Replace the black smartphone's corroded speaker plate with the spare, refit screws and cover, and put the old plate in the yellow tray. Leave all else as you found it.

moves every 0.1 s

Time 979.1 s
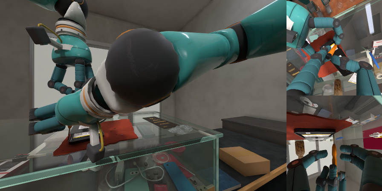C500 R455514304424537554441495420026t500477628i512520629m488520629e560465311 L458502308502600501401502512000t500501624i512484656m488486646e413443246 E478500

R495502503e497502500
Re499501499
hold
hold
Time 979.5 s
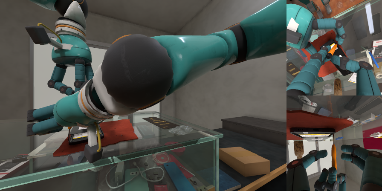C500 R454515304424537553441495420030t500476630i512523630m488523630e559466310 L458502308502600502401502512000t500501624i512484656m488486646e413443246 E478500

hold
hold
hold
R500500501t500505500i500496500m500496500
Rt500506500i500495500m500495500
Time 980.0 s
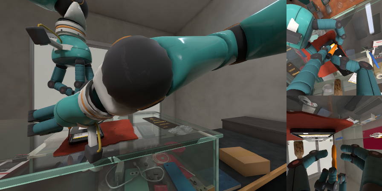C500 R454515304424537553441495419026t500478630i512521630m488521630e559466310 L458502308502600501401502512000t500501624i512484656m488486646e413444246 E478500

Ri500495500
Rt500503500i500495500m500495500
Rt500502500i500495500m500495500
Rt500502500i500495500m500495500
